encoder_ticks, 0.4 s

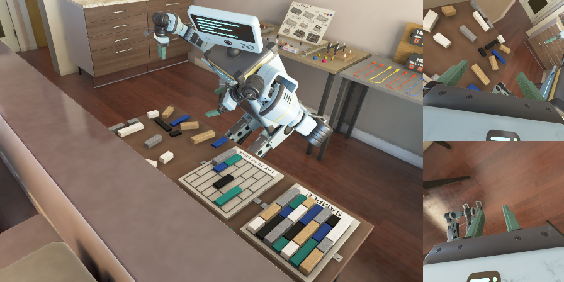R joints 167 86 -100 120 -71 115 -142, 364 -436 166, 0 1 -100, 0 -100 -1, 41. L joints 66 85 2 123 128 -71 6, 420 291 231, 33 -73 -60, -66 -63 40, 110. Torso joints 269. Base. Camera 996 1269 842, -42 -70 -58, -88 47 6
3946,3029,906,3410,1240,3354,427,41,2802,3010,2076,3449,3502,1237,2116,110,269,0,0,2048

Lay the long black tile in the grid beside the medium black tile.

3946,3029,907,3410,1240,3354,426,41,3002,2839,1896,3405,3471,1194,1998,110,269,0,0,2048
